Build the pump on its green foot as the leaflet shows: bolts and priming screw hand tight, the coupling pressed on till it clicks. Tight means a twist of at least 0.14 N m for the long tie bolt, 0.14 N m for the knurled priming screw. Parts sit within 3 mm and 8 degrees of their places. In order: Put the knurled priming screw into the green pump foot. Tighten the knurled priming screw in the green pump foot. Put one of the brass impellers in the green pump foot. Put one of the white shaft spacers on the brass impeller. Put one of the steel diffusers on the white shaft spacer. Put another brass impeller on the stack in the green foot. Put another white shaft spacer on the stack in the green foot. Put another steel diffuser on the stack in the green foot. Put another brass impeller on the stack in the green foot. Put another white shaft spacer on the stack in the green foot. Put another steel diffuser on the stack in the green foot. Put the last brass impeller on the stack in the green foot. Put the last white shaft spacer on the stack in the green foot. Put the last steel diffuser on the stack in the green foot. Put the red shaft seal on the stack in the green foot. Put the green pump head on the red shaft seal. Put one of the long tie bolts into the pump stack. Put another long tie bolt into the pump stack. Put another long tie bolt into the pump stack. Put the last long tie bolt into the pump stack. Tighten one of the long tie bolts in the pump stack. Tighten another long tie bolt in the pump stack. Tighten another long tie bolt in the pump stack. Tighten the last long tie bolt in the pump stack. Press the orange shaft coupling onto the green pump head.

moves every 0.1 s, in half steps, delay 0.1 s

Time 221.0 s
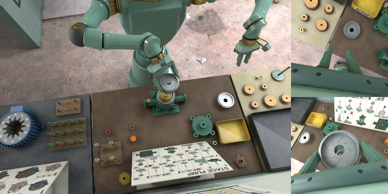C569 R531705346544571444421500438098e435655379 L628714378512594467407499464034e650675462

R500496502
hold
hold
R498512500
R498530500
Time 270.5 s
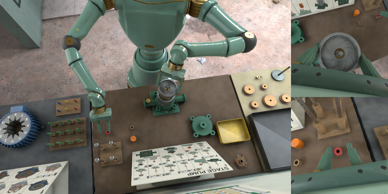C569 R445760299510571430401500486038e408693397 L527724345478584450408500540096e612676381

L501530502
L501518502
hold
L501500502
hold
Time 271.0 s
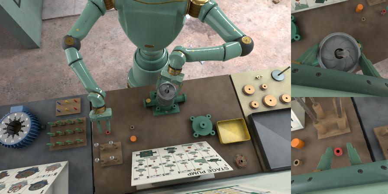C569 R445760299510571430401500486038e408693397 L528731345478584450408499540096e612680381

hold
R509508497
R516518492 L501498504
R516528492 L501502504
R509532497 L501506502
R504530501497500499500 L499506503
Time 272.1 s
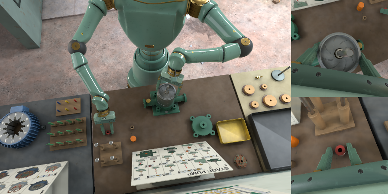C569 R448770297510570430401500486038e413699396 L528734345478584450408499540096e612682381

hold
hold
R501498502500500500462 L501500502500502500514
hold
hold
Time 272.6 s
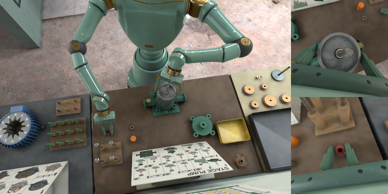C569 R448770297510570430401500486023e413700396 L528734345478584450409500541110e612682381

hold
R500494500 L501496504
R500478500 L505486513
R501460504 L511474526
R512434515 L521456541
R527414529500498500500 L529446547502498499460
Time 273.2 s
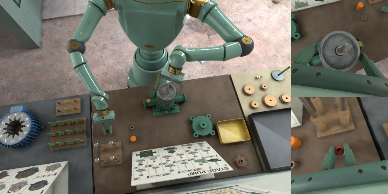C569 R448764298510570430401500486023e410695396 L529731349478584450409500541110e615679383

R548416547500494500500 L545450518502498499460
R562430563500492500500 L557462480500496500460
R570440569500492500500 L568476447500496500480
R571442571502492499500 L572486428500496500500
R572442572502492499500 L576506421500494500500
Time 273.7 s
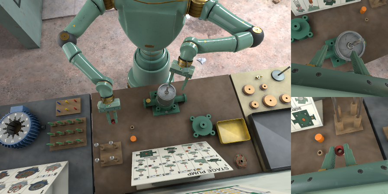C569 R462745312514570430402500481022e403686399 L543720345479584449408500539060e626676393

R572444572500494500500e499462498 L575524423500494500500
R572444572500492500500 L571544429499494498500
R572444572502492499500 L566558435499494498500
R571442571502492499500 L561568439498494501500
R572442572500492500500 L560572441498494501500e504522505
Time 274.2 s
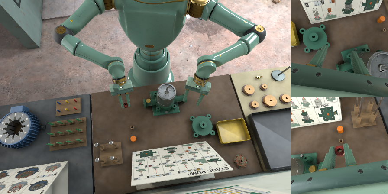C569 R480731330518570431403500475022e405676398 L561730326482584449406500534060e630683397

R574442572500492500500 L560574441497494499500
R572442572502492499500 L556572442499494498500
R571442571502492499500 L553568446500496500500
R572444572500492500500 L549560451498496501500
R569446569500492500500 L536546464
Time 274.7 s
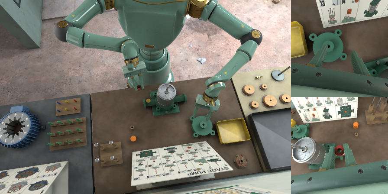C569 R498716349523570433405500468022e415664394 L576749311484584449405500530060e628689395

R560450562501494502500 L522528478
R544462546500496500500 L507512491
R529476530 L501504497499498498500
R513490514502498499500
hold
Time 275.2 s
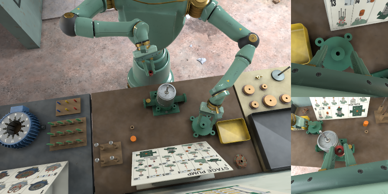C569 R510706361526570434407500464022e424655393 L580754306485584448404500528060e627691394

hold
hold
R512500492
R527500480
R547502465
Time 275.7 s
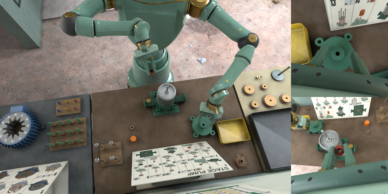C569 R512706360526571434407500464022e426655392 L580754306485584448404501528060e627691394

R561504456
R562506453
R555504458
R545502465
R535500473
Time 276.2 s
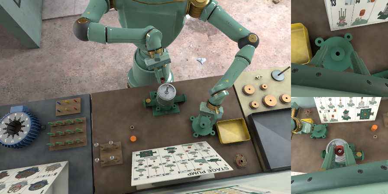C569 R526708349526571435407500464022e440659388 L580754306485584448404500528060e627691394

R524500483
R514500491
R505504496
R502510499
R501516502498500501500
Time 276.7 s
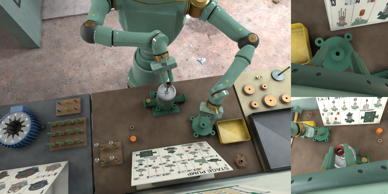C569 R531709345526571434407500464022e444661387 L580754306485584448404500528060e627691394

R501520502
R499514503
hold
hold
hold
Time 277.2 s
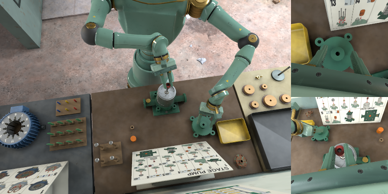C569 R531712345526570434407500464022e444663386 L580754306485584448404500528060e627691394

R500512500
R500526500 L501500502
R501540502 L501510502
R501546502 L501522502
R499544503 L500528500
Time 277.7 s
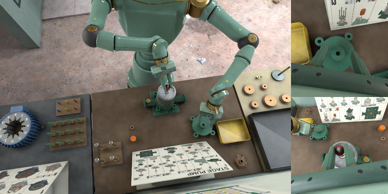C569 R531720345526570434407500464022e445667385 L580757306485584448404500528060e626691394

R498538501 L500528500
R499530503 L501524502
R501524502 L499520503
R501516502 L501512502
R498508501 L500506500
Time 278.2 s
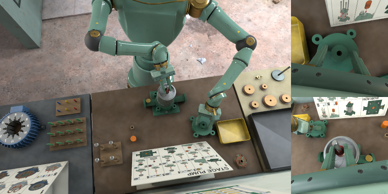C569 R531727345526570434407500464022e445672385 L580763306485584448404500528060e625694394

hold
hold
hold
R501498502500500500516 L501500502500500500460
L501500502500500500460
L501498502500500500460
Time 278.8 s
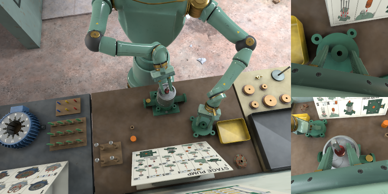C569 R531728345526570434407500464038e445673385 L580763306485584448404500528036e625694394

L498498501500500500490
R496494508 L498490501500500500490
R491484522 L498476501500500500490
R476470536502502499500 L497446503
R456458549504504501500 L492410507
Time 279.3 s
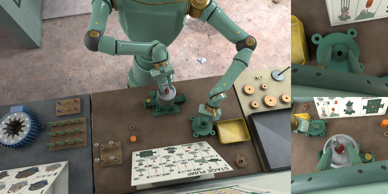C569 R529725349526571434407500464038e443670385 L580760306485585449404500528037e626693394

R429464546510510503500 L485384518
R402482528517518507500 L476380528e518458515
R385498510522522507500 L471386531e515458514
R380502503523524507500 L468394535497498503500e513462512
R378502502523524507500 L467394539e507464508
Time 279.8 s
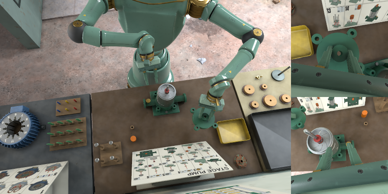C569 R504721354513580442402500478038e425661391 L575735313486585449404500527037e630683397

R379502504525524504500 L468392541e505464507
R381502505525524504500 L467394539496500501500e501464504
R380502503525524504500 L466394537e498462501
R380502503524522502500 L468398536496498501500e496460499
R381500505523522500500 L470404536
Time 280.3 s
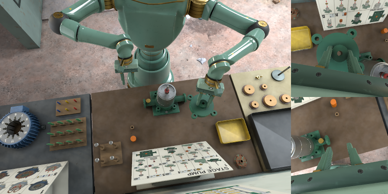C569 R474721355501591459400500498038e404660402 L567711323486585448403500526037e630674398

R381500505523524500500 L474420530
R381502505523524500500 L484442520
R382502503523524498500 L491464510
R383502505523522498500 L496478506
R384500507524522496500
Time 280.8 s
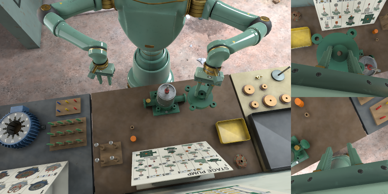C569 R444721355496598478402500518038e390662415 L564700328486584448403500526037e629669398

R384498506524524496500
R387500505522522497500
R396500504520520495500
R415500504515516495500e487502517
R443498505511512496500
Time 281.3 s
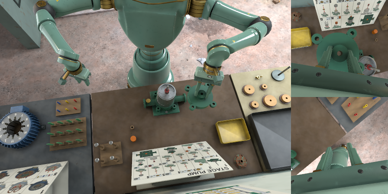C569 R417722356500600497407501536038e383665423 L563700328486584448403500526037e629669398

R468498505506508500500
hold
R496498501
hold
hold
hold
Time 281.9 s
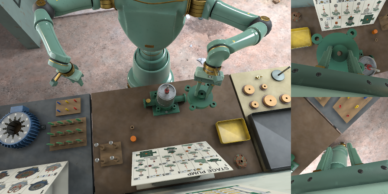C569 R413721356500600500408500539038e383665423 L564700328486584448403500526037e629669398

hold
R499498504 L498490505
hold
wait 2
L487490511
L471492519
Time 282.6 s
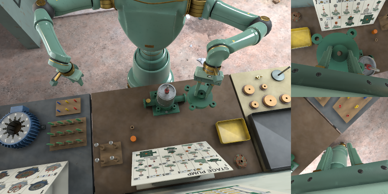C569 R413721356500600500408500539038e383665424 L563699328486584448403500526037e629669397

L445492530
L425492539
L412492545
L408494547500500500500
L414494545e445462464
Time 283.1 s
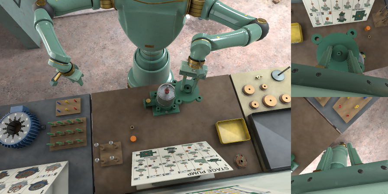C569 R412721356500600500408500539038e383665424 L544700337486584448403500525037e619664389

L423494541
L436494535
L447494529
L469508519
L489520510
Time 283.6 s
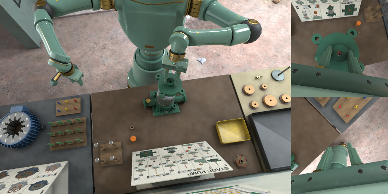C569 R412721356500600500408500539038e383665424 L528702345486584448403500525037e608658382

L500520506
L503510503
L501502504
L499504504
L500510506
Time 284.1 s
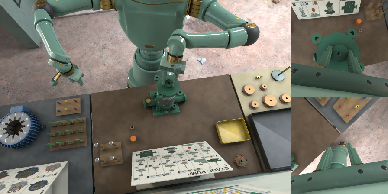C569 R412721356500600500408500539038e383665424 L528707345486584448403500525037e608661381

L501512504
L501504504
hold
hold
hold
L501506504
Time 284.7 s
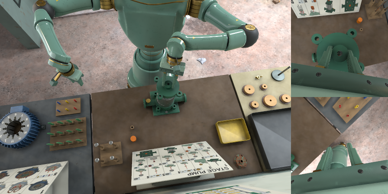C569 R412721356500600500408500539038e383665424 L528710345486584448403500525037e608663381

L501520504
L501530504
L499528504
L500524506
L500518506
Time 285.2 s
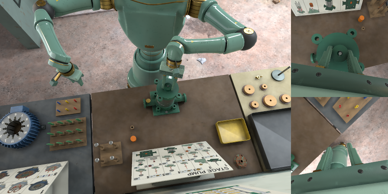C569 R412721356500600500408500539038e383665424 L528717345486584448403500525037e608668379

L501510504
L501502504
hold
hold
hold
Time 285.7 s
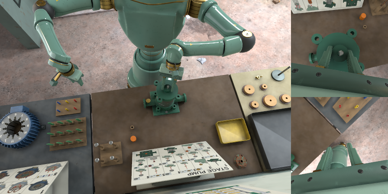C569 R412721356500600500408500539038e383665424 L528721345486584448403500525037e608669379

L501498502500500500515
hold
hold
hold
L501500504
L503492514
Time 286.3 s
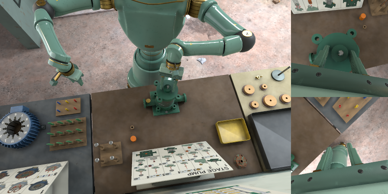C569 R412721356500600500408500539038e383665424 L528720345486584448403500525052e608669379

L507482525
L519470542502500499500
L535466553508500497500
L561480549516500497500
L585498536523500494500
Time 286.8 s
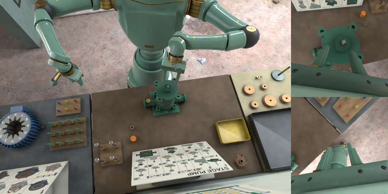C569 R412721356500600500408500539038e383665423 L533715354487586450403500526052e615665385

L598510525529500492500
L601514522531500491500
L603514521531500491500
L603514523531500491500
L605514523531500491500
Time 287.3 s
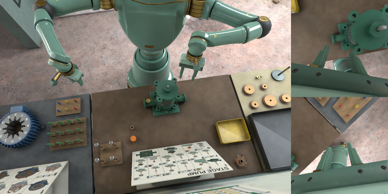C569 R412721356500600500408500539038e383665424 L559717360493596473403500526052e632670402

L603514521529498492500
L594514520527498493500
L582512518525500493500
L562508514520500495500
L539504510511500496500
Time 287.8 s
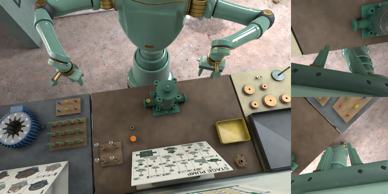C569 R412721356500600500408500539038e383665424 L582721365498600496403499525052e640675413

L518502504
hold
L501500502502500499500
hold
hold
